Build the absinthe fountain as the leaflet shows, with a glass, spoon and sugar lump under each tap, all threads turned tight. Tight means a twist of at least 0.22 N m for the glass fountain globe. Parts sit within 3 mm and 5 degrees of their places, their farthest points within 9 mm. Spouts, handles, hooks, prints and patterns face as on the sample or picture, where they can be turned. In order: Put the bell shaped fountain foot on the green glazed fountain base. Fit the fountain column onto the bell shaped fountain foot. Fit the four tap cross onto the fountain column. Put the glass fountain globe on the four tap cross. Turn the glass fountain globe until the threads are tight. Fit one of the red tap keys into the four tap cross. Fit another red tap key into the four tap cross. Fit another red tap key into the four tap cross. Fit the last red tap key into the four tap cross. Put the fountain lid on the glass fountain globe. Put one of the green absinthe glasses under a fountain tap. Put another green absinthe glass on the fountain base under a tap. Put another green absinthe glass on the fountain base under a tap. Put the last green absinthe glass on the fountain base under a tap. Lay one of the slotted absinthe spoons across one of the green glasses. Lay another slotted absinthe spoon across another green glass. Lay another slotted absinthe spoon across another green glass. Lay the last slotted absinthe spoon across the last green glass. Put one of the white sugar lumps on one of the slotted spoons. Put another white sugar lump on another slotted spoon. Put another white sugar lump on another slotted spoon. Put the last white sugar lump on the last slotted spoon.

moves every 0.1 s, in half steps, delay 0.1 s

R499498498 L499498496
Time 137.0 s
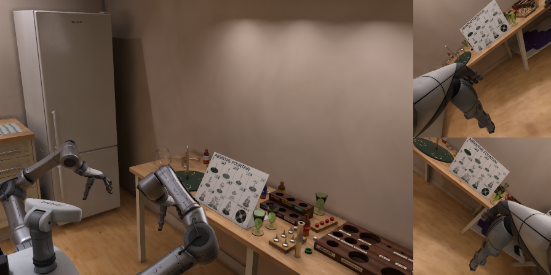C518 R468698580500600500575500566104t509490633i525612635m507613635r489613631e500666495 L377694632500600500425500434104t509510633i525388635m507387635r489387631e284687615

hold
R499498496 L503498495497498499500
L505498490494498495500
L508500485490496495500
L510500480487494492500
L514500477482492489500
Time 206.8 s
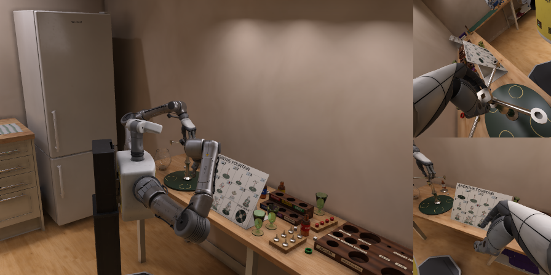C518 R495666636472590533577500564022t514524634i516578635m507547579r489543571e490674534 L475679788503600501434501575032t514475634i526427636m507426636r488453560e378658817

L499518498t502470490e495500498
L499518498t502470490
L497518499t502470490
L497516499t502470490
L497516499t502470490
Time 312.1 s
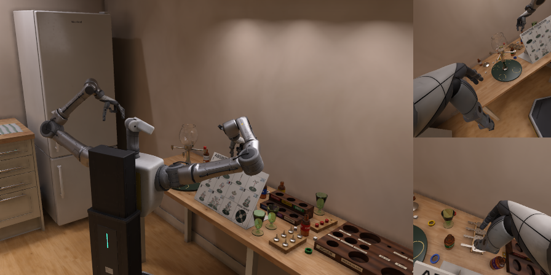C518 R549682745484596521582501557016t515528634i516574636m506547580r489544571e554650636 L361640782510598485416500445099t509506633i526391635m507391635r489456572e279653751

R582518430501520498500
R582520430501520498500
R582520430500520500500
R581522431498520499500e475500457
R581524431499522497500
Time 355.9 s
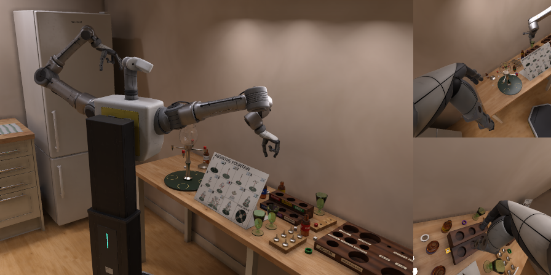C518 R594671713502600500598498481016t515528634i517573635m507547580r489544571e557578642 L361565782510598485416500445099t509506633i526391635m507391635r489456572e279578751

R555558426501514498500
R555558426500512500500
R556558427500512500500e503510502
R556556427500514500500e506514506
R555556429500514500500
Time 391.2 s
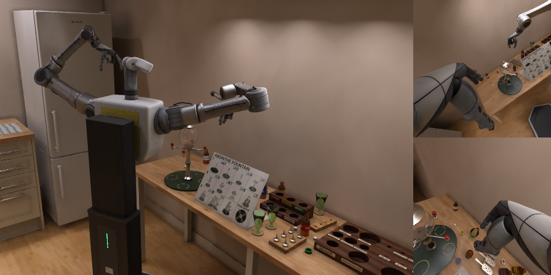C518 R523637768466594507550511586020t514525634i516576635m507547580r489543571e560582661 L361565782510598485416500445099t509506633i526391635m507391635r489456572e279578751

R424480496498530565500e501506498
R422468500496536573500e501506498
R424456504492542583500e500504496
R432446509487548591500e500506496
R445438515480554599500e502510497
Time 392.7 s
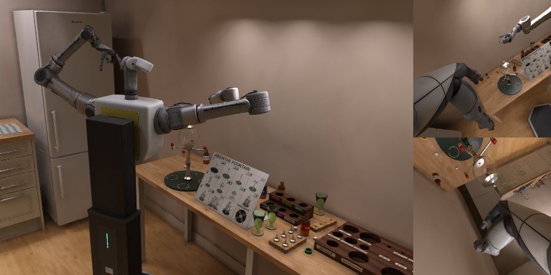C518 R522606792513497599413548513020t514525634i516576635m507547580r489543571e561585656 L361565782510598485416500445099t509506633i526391635m507391635r489456572e279578751

R561522501459578609500
R550532489464576605500
R539540480465574599500e501502506
R528546471467572593500
R517546466468570587500
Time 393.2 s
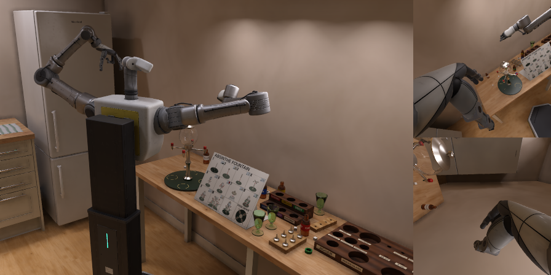C518 R538619788542570558440474575020t514525634i516576635m507547580r489543571e561586657 L361565782510598485416500445099t509506633i526391635m507391635r489456572e279578751

R509546460470568576500
R503544459471564567500
R496542457472560558500
R493536460474554548500
R493530462477548540500
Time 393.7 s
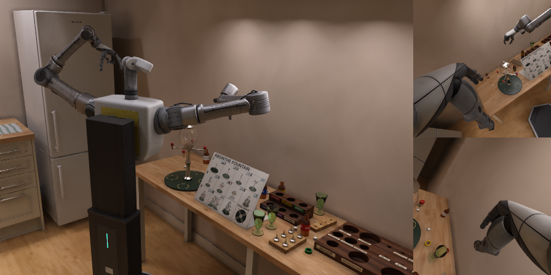C518 R537632776511598519509480598020t514525634i516576635m507547580r489543571e561585658 L361565782510598485416500445099t509506633i526391635m507391635r489456572e279578751

R492524464481542533500
R492520469484534525500
R493514474486526517500
R495508482490520512500
R498504489494512506500
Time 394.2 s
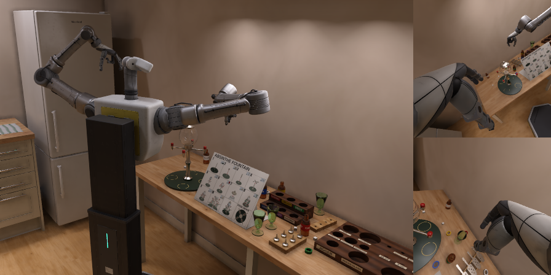C518 R535638768492600505541499591020t514525634i516576635m507547580r489543571e561585658 L361565782510598485416500445099t509506633i526391635m507391635r489456572e279578751

R499502494
R498500496500500500500
hold
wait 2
Rt500498501i500504501m499500503
Rt498488502i502512502m499501517
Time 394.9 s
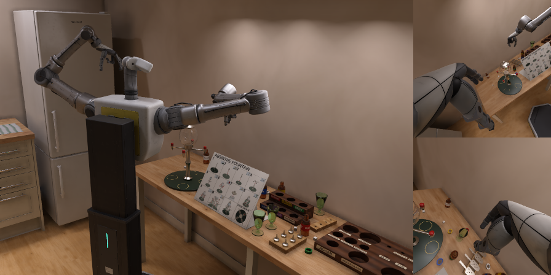C518 R534638768491600504542500591020t514525634i516576635m507547580r489543571e561585658 L361565782510598485416500445099t509506633i526391635m507391635r489456572e279578751

Rt496476501i505526501m498520541
Rt495471499i505526499m499553549
Rt496477497i506519498m501557535
Ri505511498
Ri503506499m501520501
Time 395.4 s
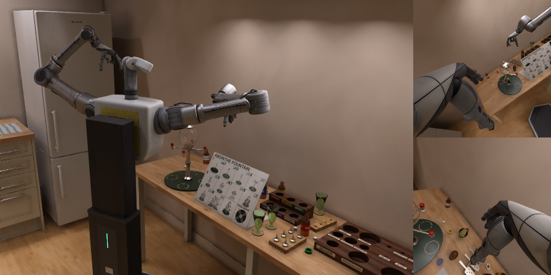C518 R534638768491600504542500591089t509495634i522606636m505593635r489543571e561585658 L361565782510598485416500445099t509506633i526391635m507391635r489456572e279578751

hold
hold
R505512503502500504500t501505501i500496501m500497500
R509528508502500508500t501507501i500493501m500493500
R516548515506498513500t501506500i500491500m500490499
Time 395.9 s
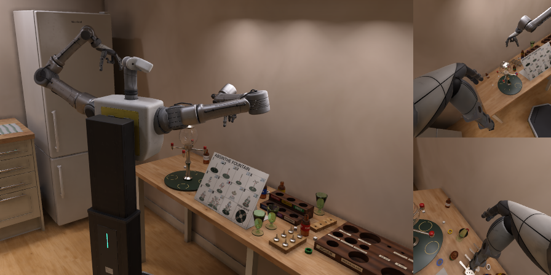C518 R535639768490599504542500591103t509492633i525611635m506611636r489543571e561585658 L361565782510598485416500445099t509506633i526391635m507391635r489456572e279578751

R523566520508498517500t501504500m500496500
R528580523509498520500t501504500m500496500
R530586527509496523500t500502500i501500500m500499500
R531590529511496524500t500507501i500497501m500495500r500500499
R531592529511498524500t500501500i500498500m500499500r500500501
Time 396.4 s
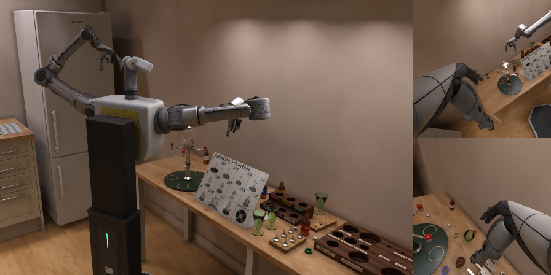C518 R541660776471595510539502592086t510500634i526602635m506602635r489543571e563597661 L361565782510598485416500445099t509506633i526391635m507391635r489456572e279578751

R531592529512498522500t500504500m500498500r500500501
R531590529512498522500t500511500i500495500m500495500r500500498
R531592529511498524500t500499500i500501500m501500500r499500500
R531592529511498524500i500501500r500500501
R533592530510500521500r500500501e492580550
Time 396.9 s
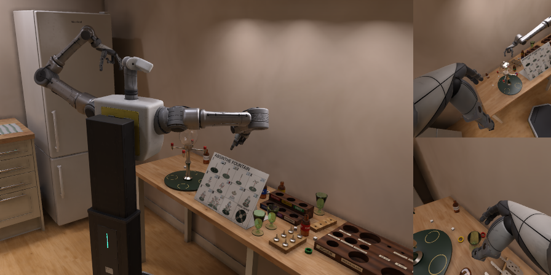C518 R548683784452586517536502593073t512508634i525598636m507597635r489543570e564608668 L361565782510598485416500445099t509506633i526391635m507391635r489456572e279578751

R533590530510500521500m500501500e485614535
R529582526509498520500e476624534
R522570521508498517500e470608535
R516550515507500512500
R508532510505500508500
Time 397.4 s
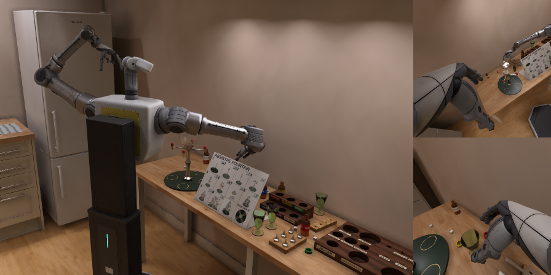C518 R555707793435572523534501594082t511502634i525600636m507600635r489543571e557639679 L361565782510598485416500445099t509506633i526391635m507391635r489456572e279578751

R502512504
hold
hold
hold
hold
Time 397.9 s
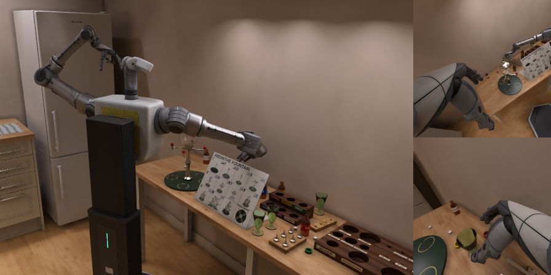C518 R556710794433571524534500594082t511502634i525600636m507600635r489543571e556642681 L361565782510598485416500445099t509506633i526391635m507391635r489456572e279578751

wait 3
R498496499
hold
R498498499
hold
hold
R487508501
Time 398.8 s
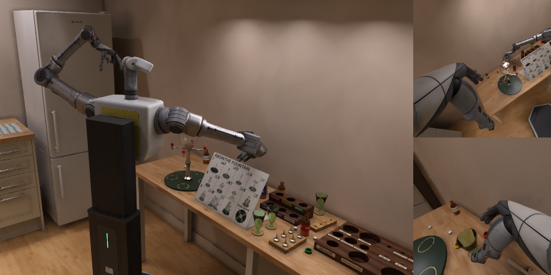C518 R556710794433571524534500594082t511502634i525600636m507600635r489543571e556641681 L361565782510598485416500445099t509506633i526391635m507391635r489456572e279578751

R477522507
R467534510
R461540513501500498500
R459538512
R466532509
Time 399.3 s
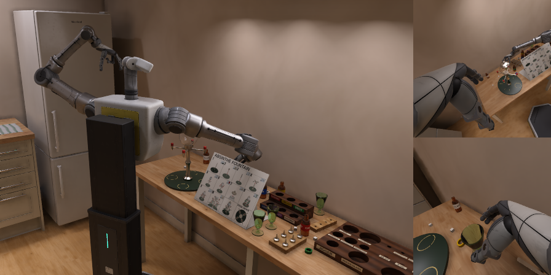C518 R548718797433571524534500594082t511502634i525600636m507600635r489543571e554646683 L361565782510598485416500445099t509506633i526391635m507391635r489456572e279578751

R475522505
R485516502
R492508502e495504511
Re498502511
hold
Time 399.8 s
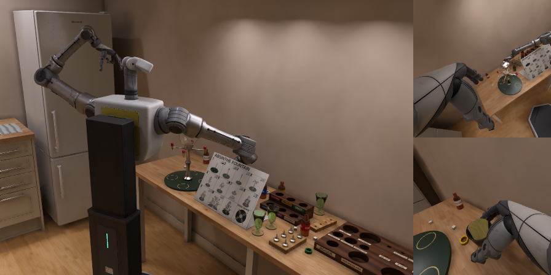C518 R543723799434571524534500594082t511502634i525600636m507600635r489543571e552649686 L361565782510598485416500445099t509506633i526391635m507391635r489456572e279578751

R499496497i500499500m500498500
Rt501503500i500496500m500495500
hold
Rt501503500i500496500m500495500
Rt501504500i500496500m500495500
Ri500496500m500495500
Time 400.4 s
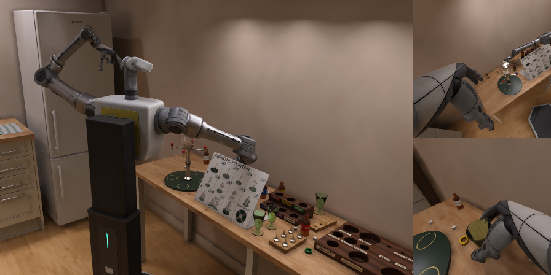C518 R543723799434571524534500594074t511505634i525596636m507595635r489543571e552649686 L361565782510598485416500445099t509506633i526391635m507391635r489456572e279578751

Rt501504500i500496500m500495500
Rt501504500i500496500m500495500
Rt501504500i500496500m500495500
Rt501504500i500496500m500495500
Rt501504500i500495500m500495500
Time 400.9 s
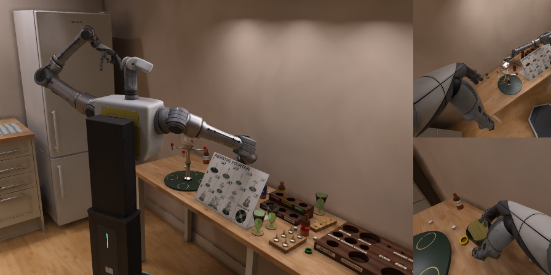C518 R543723799434571524534500594060t512511634i525588636m507586635r489543571e552649686 L361565782510598485416500445099t509506633i526391635m507391635r489456572e279578751

Rt501504500i500495500m500495500
Rt501504500i500495500m500499500
Rt501504500i500495500m500501500
Rt500501500i500499500m500499500
Rt501512499i500494499m500492498r500500499
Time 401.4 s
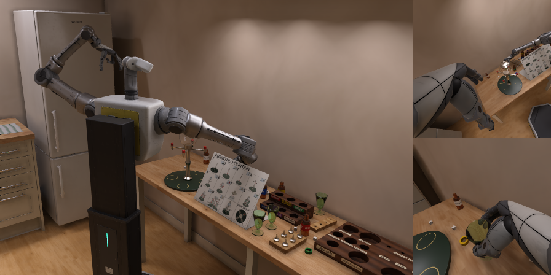C518 R543723799434571524534500594051t513516634i525583636m507583636r489543571e552649686 L361565782510598485416500445099t509506633i526391635m507391635r489456572e279578751

Rt502524496i499488498m499487497r500500497
R499498497t503532492i499484496m499485495r500500497
Rt502531493r500500497
Rt503532492i498483496m500483495r500500497
Rt503532492i498483497r500500497
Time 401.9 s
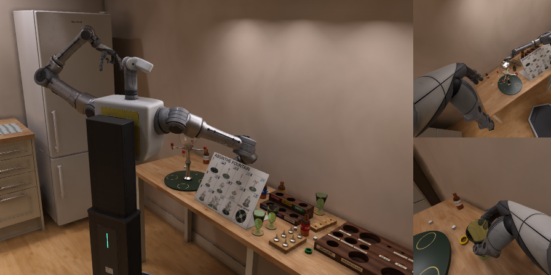C518 R543723799434571524534500594047t513518634i526582635m507580635r489543568e552649686 L361565782510598485416500445099t509506633i526391635m507391635r489456572e279578751

Rt503533492r500501497
Rt503533492r500501497
R499494497t503533492r500501497
R499482497t503533492r500501497
R496468500502498501500t503533492
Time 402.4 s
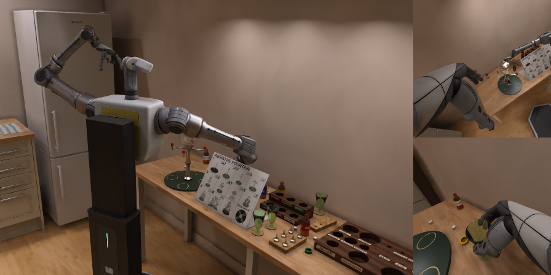C518 R543722798434571524534500594047t513517634i526581635m507580635r489545562e552649685 L361565782510598485416500445099t509506633i526391635m507391635r489456572e279578751

R481462504500496500500t503533492r500501498
R463464510500492500500t502533492r500501499
R437470517500484500500t502533492e500482526
R414474523500478500500t502533492r500501500e492488538
R402476527500476500500t502533492e488494545
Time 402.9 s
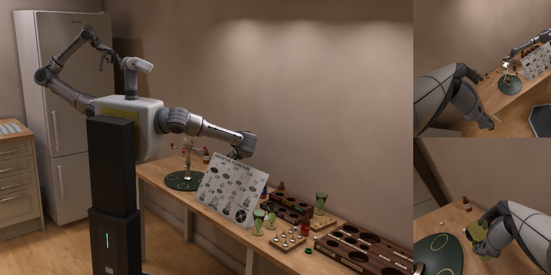C518 R530713802431571516523500597047t513517634i526581635m507580635r489546560e554642689 L361565782510598485416500445099t509506633i526391635m507391635r489456572e279578751

R399478528500476500500t502533492m499484496e483498549
R396480529500474500500t502533492e477502554
R395484527500474500500t502533491m499484495e472506558
R396496529500474500500t502533492e465514563
R398506530498474499500t502533492
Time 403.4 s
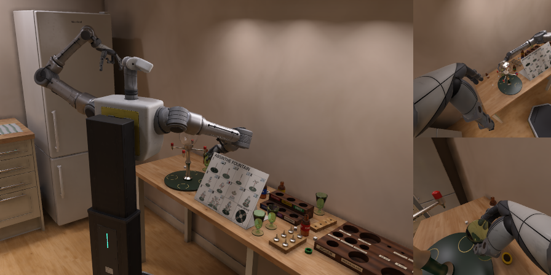C518 R505710809430571501502500600047t513518634i525581635m507580636r489547560e549642700 L361565782510598485416500445099t509506633i526391635m507391635r489456572e279578751

R406516528498476499500t502533492
R419522522498480499500t502533492
R443518515498486499500t502533492
R464510508500492500500t502533492
R485504502t502533491
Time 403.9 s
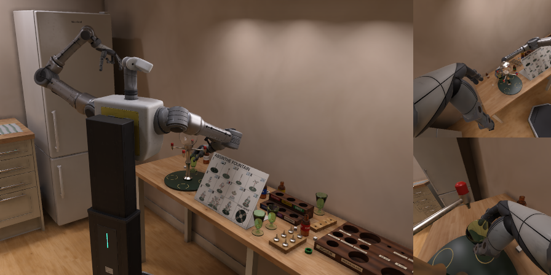C518 R483715815431571486483502599047t513517634i525581635m507580635r489547560e538648715 L361566783510598485416500445099t509506633i526391635m507391635r489456572e279578751

R497500498500500500500t502533491
Rt502533492
Rt502533492
Rt502533492
Rt502533492
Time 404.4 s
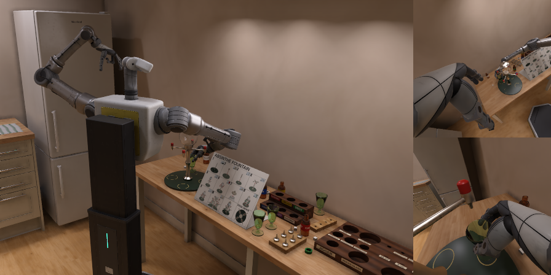C518 R482716816431571486482502598047t513517634i525581635m507580635r489547560e536649717 L361565782510598485416500445099t509506633i526391635m507391635r489456572e279578751

Rt502533492
Rt502533492
R503498495t502533492
Rt502533491
Rt502533491
R500496496t502533492
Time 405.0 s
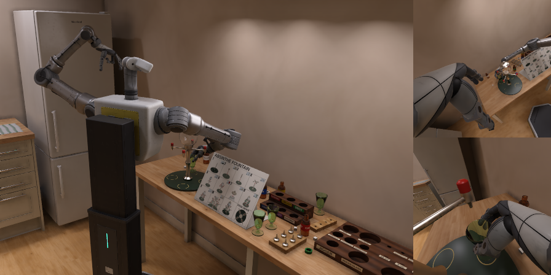C518 R482716815431571486482502598047t513517634i525581635m507580635r489547560e536649716 L361565782510598485416500445099t509506633i526391635m507391635r489456572e279578751

Rt502533492
Rt501533492
R501500498t501533492
R501508498501500498500t501533492
R502512497504500498500t501533491
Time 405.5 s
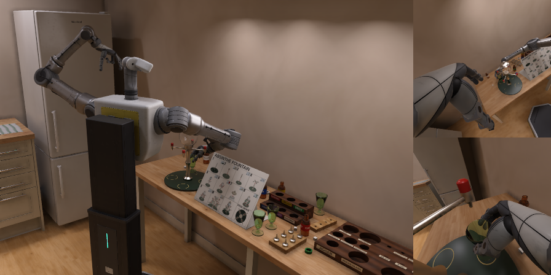C518 R482717815432572486482502598047t513517634i525581635m507580635r489547560e536650716 L361565782510598485416500445099t509506633i526391635m507391635r489456572e279578751

R502512497t501533491
R501508498t501533492
R499504497t501533492
Rt501533492
Rt501533491
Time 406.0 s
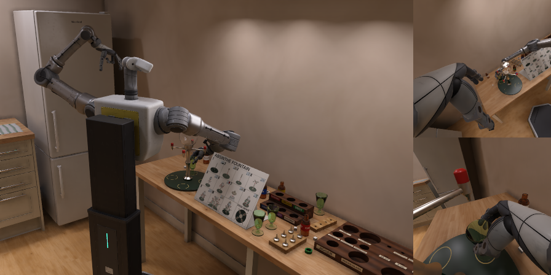C518 R483719815432572487482501598047t513517634i525581635m507580635r489547560e535652716 L361565782510598485416500445099t509506633i526391635m507391635r489456572e279578751

Rt501533491
Rt501533492
Rt501533492
Rt500517497i499492499m500492498
Rt500500499i500499500m500499500
Rt500499500i500501500m500501500
hold
Rt500501500i500501500m500501500
Rt500501500i500501500m500501500
Rt499497500i500505500m500505500
Rt499494500i500508500m500509500r500498505
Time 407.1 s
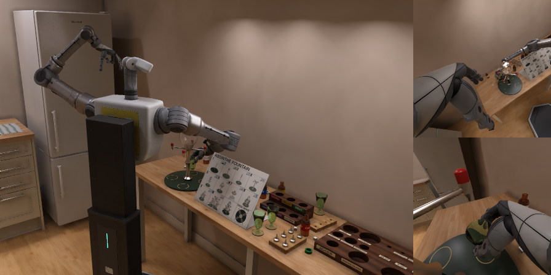C518 R483719815432572487482501598052t513515634i526583636m507582636r489547560e535652716 L361565782510598485416500445099t509506633i526391635m507391635r489456572e279578751

Rt499492500i500510500m500510500
Rt499496500i500506500r500499506
Rt500499500i500502500r500499506
Rr500499505
Rt500501500r500499504
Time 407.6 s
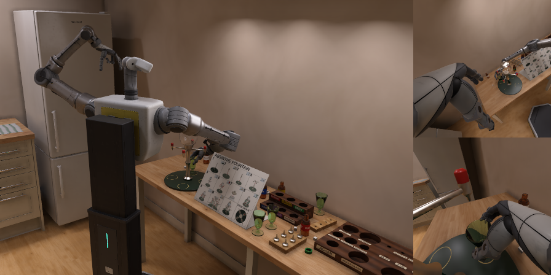C518 R483719815432572487482501598069t512508634i526593636m507593636r489544569e535652716 L361565782510598485416500445099t509506633i526391635m507391635r489456572e279578751

hold
hold
R513486499e503488507
R525470502
R540456504
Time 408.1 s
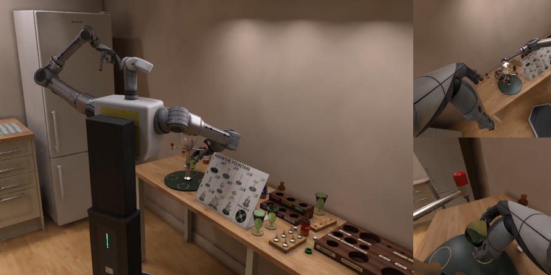C518 R484718816432572487483501598068t512508634i526593636m507593636r489544571e535650716 L361565782510598485416500445099t509506633i526391635m507391635r489456572e279578751

R551448502t500498500i500502500m500502500
R560450491500504500500t499495500i500505500m500506500
R567458477500512500500t499494500i500506500m500506500
R577472454500520500500e553470436
R583484434502526501500e559468419
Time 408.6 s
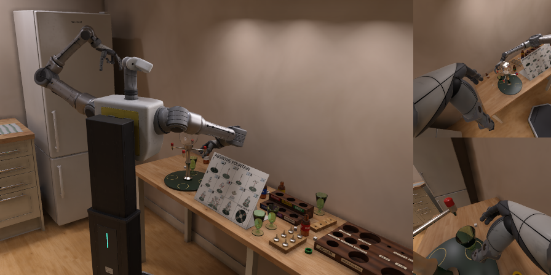C518 R502706812432573493491501600080t511503634i526599636m507599636r489544571e546641707 L361566782510598485416500445099t509506633i526391635m507391635r489456572e279578751

R585490424502530501500
R587490420499532502500
R584492421499530502500
R583492422502530501500
R582494424500530500500e526452422
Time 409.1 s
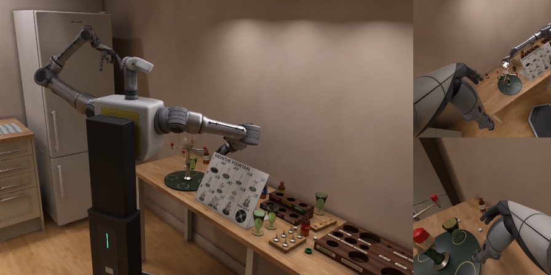C518 R523704794432572512517500598081t511502634i526599636m507599636r489544571e558633686 L361565782510598485416500445099t509506633i526391635m507391635r489456572e279578751

R585492424499530502500e522440433
R582492424500530500500e516440441
R582494424500532500500e512432455
R579492425502530501500e507424467
R579490425500530500500e503434469 Le499498497
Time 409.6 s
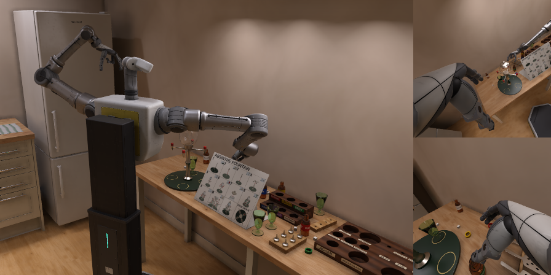C518 R547702775438572532546500589081t511502634i526599636m507599636r489544571e563615667 L361565782510598485416500445099t509506633i526391635m507391635r489456572e279578751

R579492425500532500500e499448464
R581492426500532500500e498462456
R582492424499530502500e497476453
R582492424499530502500
R582494424500530500500
